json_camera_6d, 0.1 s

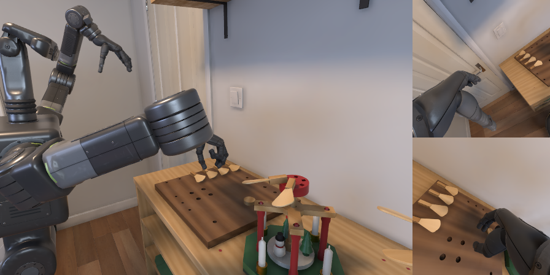R 17 90 806, 4 97 25, 95 -12 30, 32, tips 14 23 124, 24 70 125, 7 70 126, -10 40 66, -21 39 59. L -378 -283 1006, 4 96 27, -86 17 -49, 96, tips 15 12 123, 21 -106 124, 4 -106 125, -13 -107 122, -28 -104 102. Base. Camera 437, -4 -96 -27
{"right": {"position": [0.017, 0.090, 0.806], "rotation": [-0.316, -0.225, 0.922, 0.948, -0.121, 0.295], "gripper": 0.032, "thumb": [0.014, 0.023, 0.124], "index": [0.024, 0.070, 0.125], "middle": [0.007, 0.070, 0.126], "ring": [-0.010, 0.040, 0.066], "little": [-0.021, 0.039, 0.059]}, "left": {"position": [-0.378, -0.283, 1.006], "rotation": [0.517, 0.209, -0.830, -0.855, 0.174, -0.488], "gripper": 0.096, "thumb": [0.015, 0.012, 0.123], "index": [0.021, -0.106, 0.124], "middle": [0.004, -0.106, 0.125], "ring": [-0.013, -0.107, 0.122], "little": [-0.028, -0.104, 0.102]}, "base": [0.000, 0.000, 0.000]}

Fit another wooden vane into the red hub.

{"right": {"position": [-0.004, 0.099, 0.859], "rotation": [-0.429, -0.216, 0.877, 0.902, -0.152, 0.404], "gripper": 0.032, "thumb": [0.015, 0.023, 0.124], "index": [0.024, 0.070, 0.125], "middle": [0.007, 0.070, 0.125], "ring": [-0.010, 0.040, 0.065], "little": [-0.021, 0.039, 0.059]}, "left": {"position": [-0.378, -0.283, 1.006], "rotation": [0.516, 0.208, -0.831, -0.855, 0.173, -0.488], "gripper": 0.096, "thumb": [0.015, 0.012, 0.123], "index": [0.021, -0.106, 0.124], "middle": [0.004, -0.106, 0.125], "ring": [-0.013, -0.107, 0.122], "little": [-0.028, -0.104, 0.102]}, "base": [0.000, 0.000, 0.000]}
